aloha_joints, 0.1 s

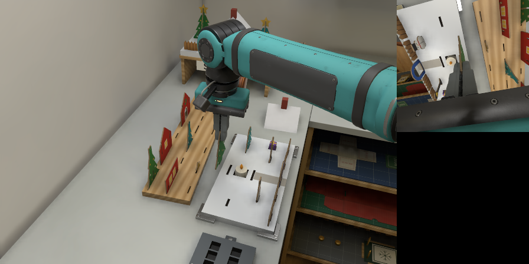R joints 3 -19 115 0 84 56, 460 -25 982, 1 -1 -100, 86 51 0, 2. Camera -29 444 1497, 62 -51 -60, -64 -77 -1
[0.059, -0.335, 2.006, -0.006, 1.463, 0.977, 0.02]

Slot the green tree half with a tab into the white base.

[-0.026, -0.437, 2.115, -0.002, 1.460, 1.071, 0.00]
